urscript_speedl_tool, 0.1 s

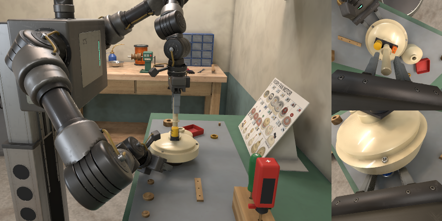R -3 508 900, 49 57 65, 80 0 -60, 50. L 40 311 958, 0 100 0, -10 0 99, 37. Base. Camera 539, 1 32 95, 100 -2 0

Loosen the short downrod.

speedl(in_tool([0.001, 0.003, 0.006, 0.00, 0.00, 0.00]), a=5) # right
rq_move(199) # right
speedl(in_tool([0.000, 0.000, 0.000, 0.00, 0.00, 0.00]), a=5) # left
rq_move(234) # left
set_base([0.000, 0.000, 0.00])
